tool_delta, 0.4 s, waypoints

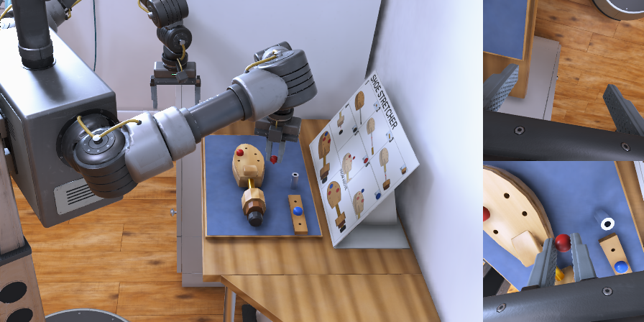R 145 956 1266, 0 100 0, 97 0 -23, 19. L -127 913 1434, 2 100 1, -100 2 -7, 104. Base. Camera 1057, 4 61 79, 100 -6 0

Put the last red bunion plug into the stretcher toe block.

R543454511500501489481 B500500500
